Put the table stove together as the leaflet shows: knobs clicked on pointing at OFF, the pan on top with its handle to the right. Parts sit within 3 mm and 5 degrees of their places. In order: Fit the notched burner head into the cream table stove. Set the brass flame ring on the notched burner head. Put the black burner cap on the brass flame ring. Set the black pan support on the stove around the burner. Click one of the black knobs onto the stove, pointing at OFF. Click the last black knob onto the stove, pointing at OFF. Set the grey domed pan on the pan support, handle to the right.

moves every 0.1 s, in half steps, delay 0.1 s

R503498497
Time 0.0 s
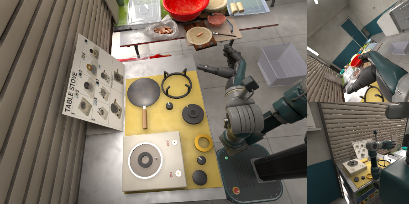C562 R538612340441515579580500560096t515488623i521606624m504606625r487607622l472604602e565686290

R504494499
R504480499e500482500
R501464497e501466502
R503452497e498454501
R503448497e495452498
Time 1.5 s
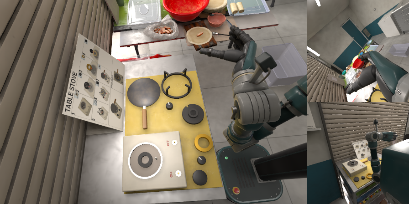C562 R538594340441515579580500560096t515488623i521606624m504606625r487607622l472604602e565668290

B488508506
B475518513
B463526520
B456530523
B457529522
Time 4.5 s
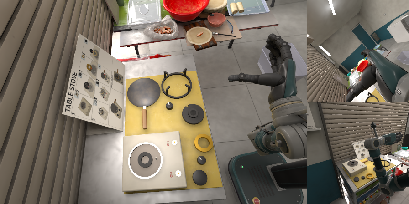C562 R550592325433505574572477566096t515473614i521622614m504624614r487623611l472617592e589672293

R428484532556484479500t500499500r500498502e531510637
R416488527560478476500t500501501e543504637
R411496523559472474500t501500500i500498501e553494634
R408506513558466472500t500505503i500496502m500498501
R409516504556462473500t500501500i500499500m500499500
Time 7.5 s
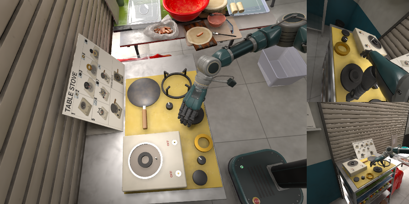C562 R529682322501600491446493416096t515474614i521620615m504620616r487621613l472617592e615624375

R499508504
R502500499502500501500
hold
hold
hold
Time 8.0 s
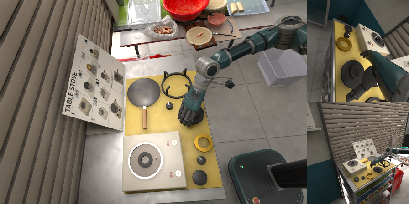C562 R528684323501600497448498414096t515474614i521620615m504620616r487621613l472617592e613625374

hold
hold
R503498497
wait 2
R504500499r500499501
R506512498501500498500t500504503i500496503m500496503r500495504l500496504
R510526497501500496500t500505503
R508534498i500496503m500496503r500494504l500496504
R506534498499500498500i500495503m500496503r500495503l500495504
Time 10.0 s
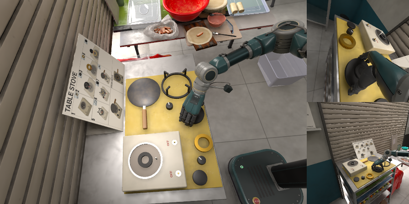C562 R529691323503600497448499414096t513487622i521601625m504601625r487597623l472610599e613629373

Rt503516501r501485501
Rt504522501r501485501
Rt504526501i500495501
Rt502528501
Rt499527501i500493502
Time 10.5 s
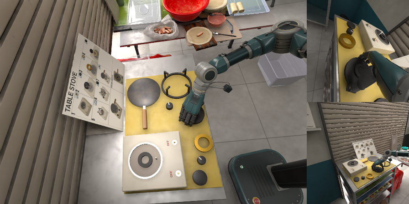C562 R529691323503600497448499414093t521492623i522601625m503600625r486596623l471610599e613629373

hold
hold
R507480496
R507462496502502499500
R502446491500508500500
R496440487500516500500
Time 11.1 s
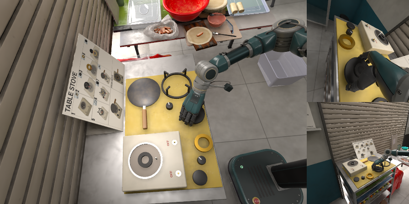C562 R530687323504600498447500415093t523493623i522603624m503601625r485596623l471610599e614626374

R481436479500530500500
R467438466500542500500
R455446455500550500500
R448456447500556500500
R443462444501558502500
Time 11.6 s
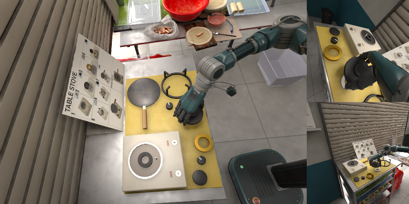C562 R523674317504600497425501434094t526494624i522604624m503602625r485597623l471610599e610625373

R440468441501558502500
R440472439501560502500t493523500
R440476439501560502500
R440480439501558502500t492523500
R440484439502558499500
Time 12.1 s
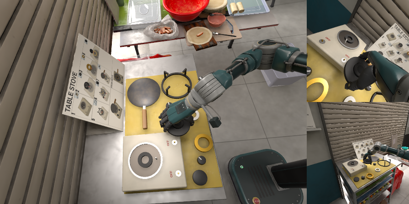C562 R505667300501600496401500487093t526495624i522604624m503602625r485597623l471610599e588640354

R440486439502558499500
R441488436502558501500
R441492436502558501500
R442496438502558501500
R440500439502558499500
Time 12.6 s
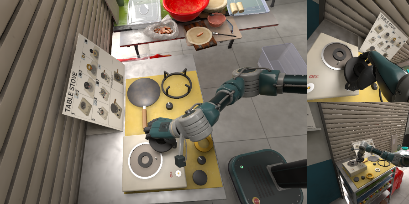C562 R487664285499600497408500539093t525495624i522604624m503602625r485597623l471610599e569642325

R442502440502558499500
R445506443502554499500
R454510451502546501500
R476508470502528501500
R497502489
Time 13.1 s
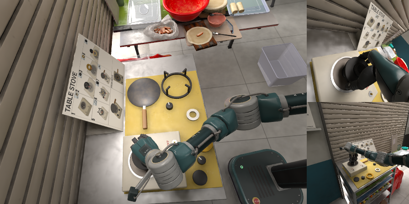C562 R473666272498600499434500575093t525495624i522604624m503602625r485597623l471610599e559634299

R505500503500502500500
hold
hold
R501504498500498500500
R500512500500496500500
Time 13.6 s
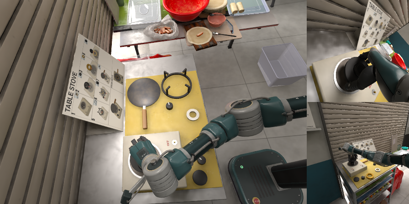C562 R472667271498600499438500578093t525495624i522604624m503602625r485597623l471610599e559633296

R501518504
R503520503500498500500
R504520499
R504522499
R503524497
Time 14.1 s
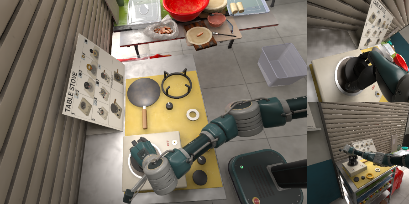C562 R472673271498600499436500577093t525495624i522604624m503602625r485597623l471610599e560636296

R504522499
R504514501
hold
hold
hold
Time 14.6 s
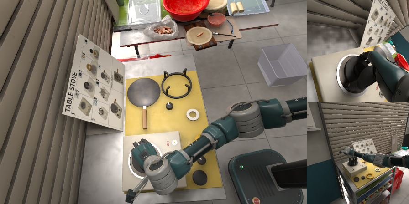C562 R472677271498600498436500577093t525495624i522604624m503602625r485597623l471610599e560637296

R502504499t494517501i500492502m501488500r502490501
Rt498506501i500497501m500496501r501496501
Rt501500500i500501500m500501500r500501500
R502506499t500499500i500502500m500501500r500501500l500501499
Rt500499500m500502500r500501500l500502498
Rt500498500i500503500m500502500r500502500l500503497
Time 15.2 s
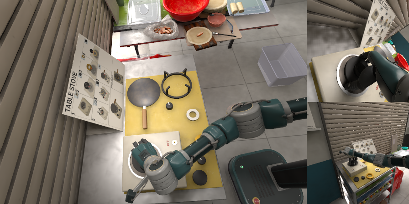C562 R471677271498600498436500577096t525493623i522604625m502604625r485599623l471610598e560637296

R504502499t499494499i500507498m500505499r500507499l500505496
R504498499t495487496i500513494m501512495r502513495l500508493
R506488500499498498500t491480491i500519488m502517490r502524488l499510490e499492511
R514478504496496501500t491477489i500518488m502517491r502525486l499507493
R535470512492490507500t488476487i500507494m501513492r501513492l500503497
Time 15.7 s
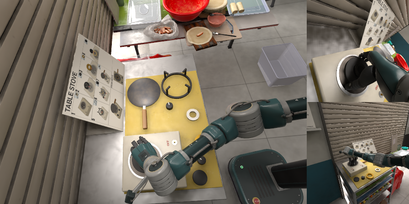C562 R472674271498600498435500576096t518477618i521620616m504620617r487620614l470622587e560637298

R559472522487484512500t496497497i500497501m500501500r500499500l501499502
R576480531480478516500t500504502i500494504m500495503r500494504l501497504
R586488537477476520500t503505504i500495504m500494505r500494504l501496504
R598492542475472520500t502503503i500498502l501496504e588552634
R612496548469468522500l501497503e614540650
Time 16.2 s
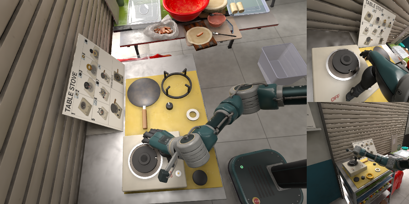C562 R491670279484597480422500562096t516476617i521617618m504618619r488618615l472616593e576651327

R620498552465466523500l500498502e636522653
R616504551464466519500t499501500e646498644
R606508546467468516500e641458637
R588514536471474513500e623434616
R574518530474476510500e604426590
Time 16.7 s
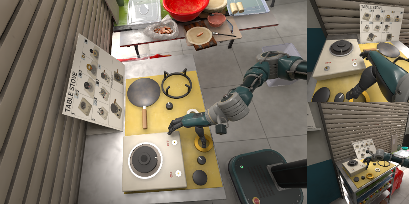C562 R519670291479583448408500538096t515477617i521617618m504617619r488617615l472614595e611647363

R567522528475478507500
R564530527475478507500
R562542525475476506500
R548538521478482504500
R524520510
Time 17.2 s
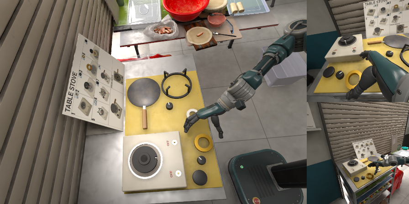C562 R535678296486569429402501520096t515477617i521617618m504617619r488617615l472614595e628632375

hold
R501498496500498500500
hold
R502500499
hold
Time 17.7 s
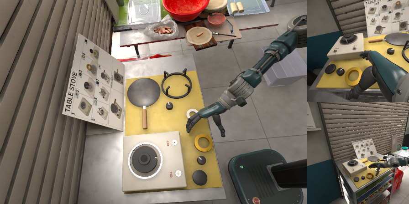C562 R536679297487566426402501518096t515477617i521617618m504617619r488617615l472614595e629628377

Ri500499500m500498500
Rt500502502i498497502m499480502r500491503l500498501
Rt500506504i496493504m500450492r499464502l501479511
Rt500509505i495491505m501434467r501429476l504444506
Rt500509504i496492504m502451458r502435457l507429478
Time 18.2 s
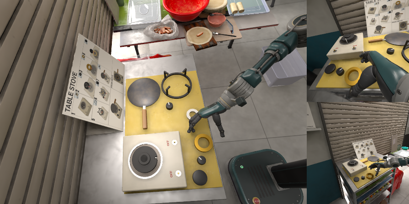C562 R536679297487566426402501518092t515482621i518611622m504567611r488577616l473590606e629627377

Rm502477468r502464452l505449457
Rr501491472l503480461
Rm500498493r501499489l501498483
Rm500499495r501500496l501500497
R502506493t500505501i500495501l500500496
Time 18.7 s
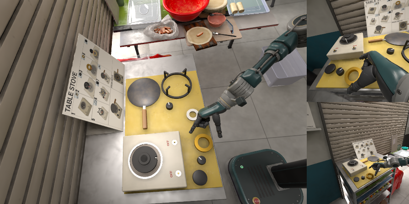C562 R536679297487566426402501518072t515488623i515606624m506544577r490540568l479539563e629627377

R504518484m500499499
R504526478500502500500t500504501i500495501
R504528478
R502528480500500500500
R500528485t500501500
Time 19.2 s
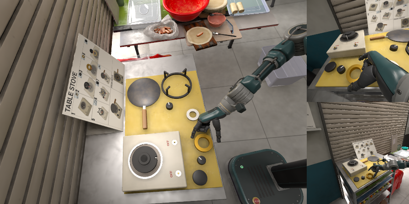C562 R536685292487566426402501519064t515493624i516600625m506543575r490540566l478539559e630638373

R500528485
R500528485
R501522489
hold
R501502498
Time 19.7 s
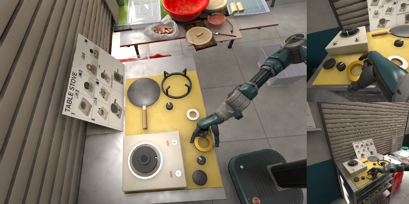C562 R536691290487566426402501518063t515494624i515600625m506543574r490540566l478539559e631644370

hold
hold
Rt500506500i500493500
hold
Ri500494500
Rt500505500i500494500
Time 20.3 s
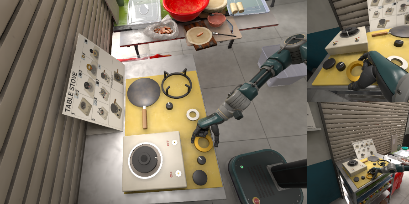C562 R536691290486566426402500519053t515500624i516593625m506543574r490540566l478539559e631644370

Rt500505500i500498500
Rt500505500
Rt500505500
Rt500505500
Rt500503500i500494501
Rt500511500i500485501m500500498r500500498l501501499
Rt501520499i501477500m500500497r500500497l501501497
Rt501523499i501475499m500500497
Rm500500497r500500497l501500497
Rt501523498m501500497r499500497l500500498
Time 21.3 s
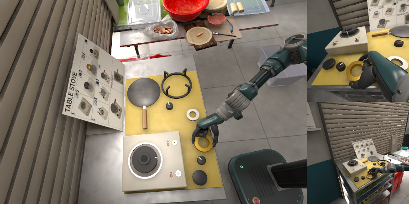C562 R535691290486566426402500519046t515506625i515591625m506543571r491540562l479540556e630644370

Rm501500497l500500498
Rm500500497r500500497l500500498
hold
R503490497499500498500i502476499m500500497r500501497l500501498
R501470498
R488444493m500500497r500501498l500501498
